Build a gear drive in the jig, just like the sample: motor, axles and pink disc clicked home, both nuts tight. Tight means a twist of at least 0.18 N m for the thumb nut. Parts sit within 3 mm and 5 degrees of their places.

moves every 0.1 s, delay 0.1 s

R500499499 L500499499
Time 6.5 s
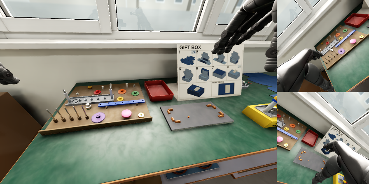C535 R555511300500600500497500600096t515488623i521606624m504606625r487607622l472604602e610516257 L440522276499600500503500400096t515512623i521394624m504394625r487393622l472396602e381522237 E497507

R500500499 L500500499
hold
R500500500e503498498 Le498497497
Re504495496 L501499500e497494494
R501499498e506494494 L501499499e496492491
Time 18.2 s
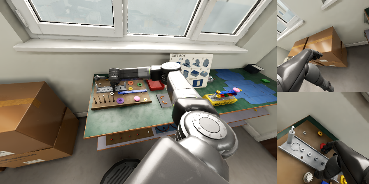C547 R468633382500600500478500597068t515505624i524588626m506588625r490540566l478539560e551566347 L391578255500600500571500429096t515512623i521394624m504394625r487393622l472396602e388544161 E454541

R500503500500500500500
R500503500
R501504499
R501499499m501501500
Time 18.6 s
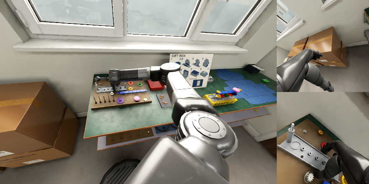C547 R469635383500600500478500598067t515505624i524588626m506587625r490540566l478539560e551567347 L391578255500600500571500429096t515512623i521394624m504394625r487393622l472396602e388544162 E454541

hold
hold
hold
hold
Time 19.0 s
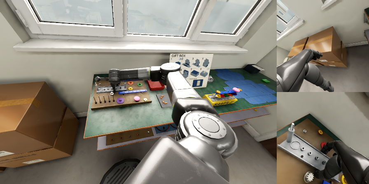C547 R469635383500600500478500598067t515506624i524588626m506587625r490540566l478539560e551567347 L391578255500600500571500429096t515512623i521394624m504394625r487393622l472396602e388544162 E454541

Rm500501501
Rt500503500i500497500m500497501
Rt500505500i500496500m500495500
R500499499i500496500
Rt500505500i500495500m500495500
Rt500499500i500495500m500495500
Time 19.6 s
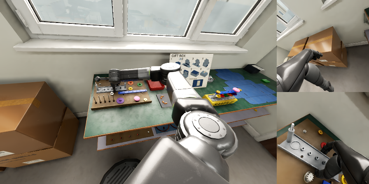C547 R469635382500600500478500598061t515509624i524584626m507584625r490540566l478539560e551566347 L391578255500600500571500429096t515512623i521394624m504394625r487393622l472396602e388544162 E454541

Rt500499500m500495500
Ri500500499m500495500
Ri500501500m500495500
Rt500505500i500498500m500498500
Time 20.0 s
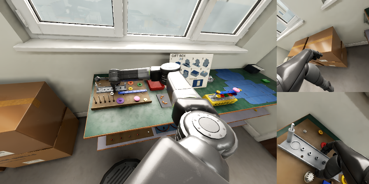C547 R469635382500600500478500598057t515508624i524581625m507580625r490540566l478539560e551566347 L391578255500600500571500429096t515512623i521394624m504394625r487393622l472396602e388544161 E454541

Rt501513499i499493500m500495499r500500497l501500498
Rt501521498i499490499m499491498
Rt501521498i499490499m499490498r500500497l501501497
Rt501522497i499489498m499488497r500500497
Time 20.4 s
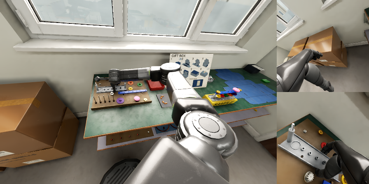C547 R469635382500600500478500598054t515511624i523579625m506579625r490540564l479539558e551566347 L391578255500600500571500429096t515512623i521394624m504394625r487393622l472396602e388544161 E454541

Rm500488497l501500498
R501497500r500500497l500500498
R501491500r500500497l500500498
R503483499
R514474498r500501497l500501498
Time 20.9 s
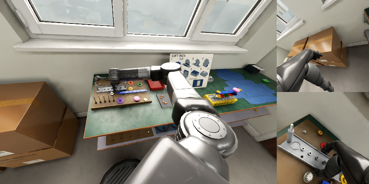C547 R469633382501600500478500598053t515511624i523579625m506579625r490540560l479540554e551566347 L391578255500600500571500429096t515512623i521394624m504394625r487393622l472396602e388544161 E454541

R528471497
R542477495
R552487494r500501498l500501498
R557495494
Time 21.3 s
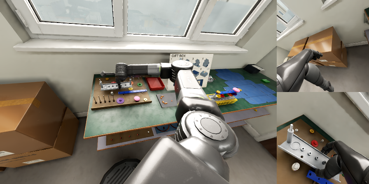C547 R482623381500600500478500598053t515511624i523579625m506579625r490541558l478541553e562561346 L391578255500600500571500429096t515512623i521394624m504394625r487393622l472396602e388544161 E454541

R557498494
R556498493i500489499r500502499
R557498493
R557498493
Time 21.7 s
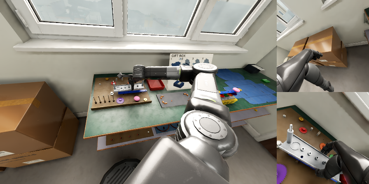C547 R503622379500600500478500598053t515511624i523579625m506579625r490542556l478542551e584558337 L391578255500600500571500429096t515512623i521394624m504394625r487393622l472396602e388544161 E454541

R557498493
R556498493
R557498493
R555498493e533488459
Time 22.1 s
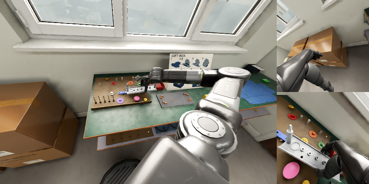C547 R529622376500600500478500598053t515511624i524579625m507579625r490543556l478542551e603552323 L391578255500600500571500429096t515512623i521394624m504394625r487393622l472396602e387544162 E454541

R556498493499501500500e530489457
R556498494
R557498494
R557498493500500500500
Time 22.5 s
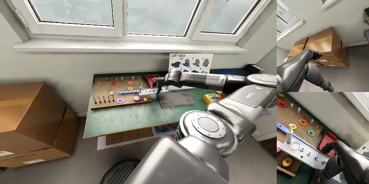C547 R550622373500600499479501598053t515511624i524579625m507579625r490543556l478542551e615547305 L391578255500600500571500429096t515512623i521394624m504394625r487393622l472396602e387544162 E454541

R556498493e513483462
R556498494e509483467
R555499494e505480472
R554502494e501479480
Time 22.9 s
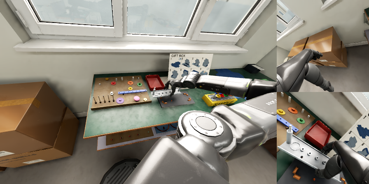C546 R577622370500600500479500598053t515511624i524579625m507579625r490543556l478542551e621539290 L391578255499600500571500429096t515512623i521394624m504394625r487393622l472396602e387544162 E454541

R550506494e499482487
R539512496
R526516497
R512513499
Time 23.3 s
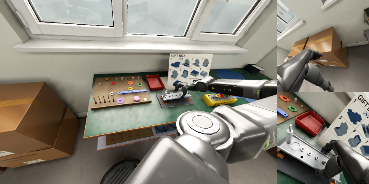C546 R596626368500600500479500598053t515511624i524579625m507579625r490543556l478542551e621532284 L391578255499600500571500429096t515512623i521394624m504394625r487393622l472396602e387544162 E454541

R503506500
R498501500
hold
hold
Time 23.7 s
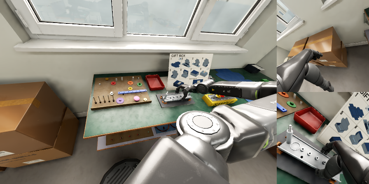C547 R598629368500600500479500598053t515511624i524579625m507579625r490543556l478542551e621533285 L391578255499600500571500429096t515512623i521394624m504394625r487393622l472396602e387544162 E454541

hold
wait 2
R498499500
hold
hold
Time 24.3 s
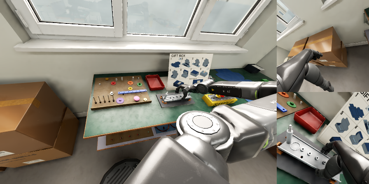C546 R598629368500600499479501598053t515511624i524579625m507579625r490543556l478542551e621533285 L391578255499600500571500429096t515512623i521394624m504394625r487393622l472396602e387544162 E454541

hold
R498500499
R497502499501501500500
R496503499
R497504499
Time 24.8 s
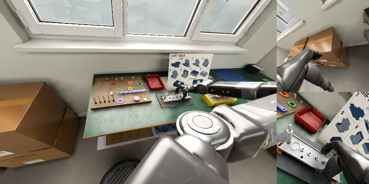C546 R597629368500600500479500598053t515511624i524579625m507579625r490543556l478542551e621534285 L391578255499600500571500429096t515512623i521394624m504394625r487393622l472396602e387544162 E454541

R498504499
R499504500
R499504500
R499504500
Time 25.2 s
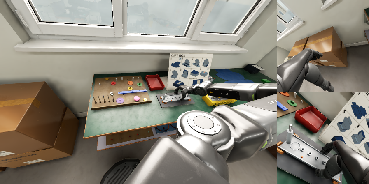C546 R597632368500600500480500598053t515511624i524579625m507579625r490543556l478542551e621536286 L391578255499600500571500429096t515512623i521394624m504394625r487393622l472396602e387544162 E454541

hold
R499500499
hold
hold
R499500500t501519498i499491499m500491498
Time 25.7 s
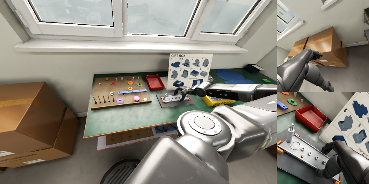C546 R597633368500600500480500598053t515511624i524579625m507579625r490543556l478542551e621536286 L391578255499600500571500429096t515512623i521394624m504394625r487393622l472396602e387544162 E454541

Rt501508500i500496500m500496500
Rt500499500i500501500m500501500
Rt500499500i500501500m500501500
Rt500499500i500502500m500502500
Rt500498500i500502500m500502500
Rt500496500i500505500m500505500
Rt500494500i500509500m500509500r500499502l500500503
Ri500509500m500509500r500498506l501498505
Rt501498500i499507500m500508500r500498504l501498506
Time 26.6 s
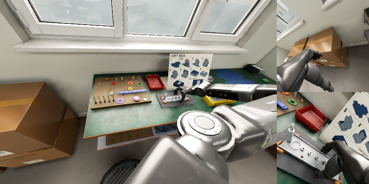C546 R597633368500600500480500598067t514504625i524587626m507586625r490543557l478542552e621537286 L391578255499600500571500429096t515512623i521394624m504394625r487393622l472396602e387544162 E454541

R499499500t501502500i499501500r500498506l500499503
R499495500t501500500i500501500r500499506l500499504
R499489500t500508500i500496500m500495500r500499504l501499502
R499490500t500515499i500492500m500489499r500501499l501500499
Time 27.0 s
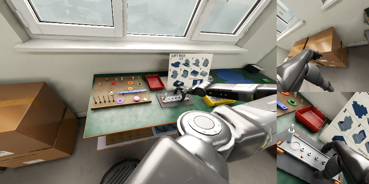C546 R597633368500600500480500598072t515504625i523591626m507592625r490540563l478540557e621536286 L391578255499600500571500429096t515512623i521394624m504394625r487393622l472396602e387544162 E454541

Rt499500500i500500499m500499500r500500501l500500501
Rt500495500i500501500m500501501
Rm500504501l500500502
Rl500500501
